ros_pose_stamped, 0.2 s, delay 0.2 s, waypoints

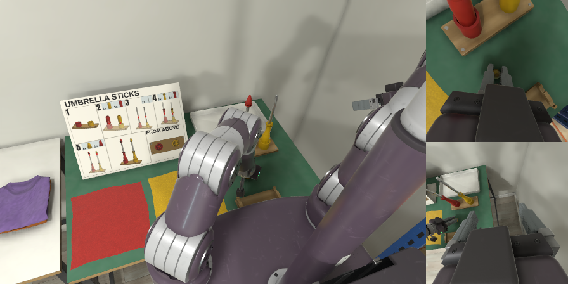R 343 -513 1114, 70 0 -71, 0 -100 0, 94. L 415 -169 793, 40 -40 -82, -71 -70 0, 17. Base. Camera -156 227 1680, 63 -26 -74, -33 -94 5
right_pose: {position: {x: 0.3432, y: -0.5134, z: 1.1136}, orientation: {x: -0.925, y: 0.000, z: -0.379, w: 0.001}}
right_gripper: {position: 0.0940}
left_pose: {position: {x: 0.4155, y: -0.1694, z: 0.7930}, orientation: {x: 0.881, y: -0.368, z: 0.276, w: 0.113}}
left_gripper: {position: 0.0173}
base: {forward: 0.0000, left: 0.0000, turn_left: 0.000}

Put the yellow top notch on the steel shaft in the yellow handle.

right_pose: {position: {x: 0.3435, y: -0.5129, z: 1.1137}, orientation: {x: -0.927, y: -0.002, z: -0.375, w: 0.000}}
left_pose: {position: {x: 0.4155, y: -0.1694, z: 0.8230}, orientation: {x: 0.882, y: -0.365, z: 0.277, w: 0.111}}
left_gripper: {position: 0.0002}
base: {forward: 0.0006, left: -0.0006, turn_left: 0.000}
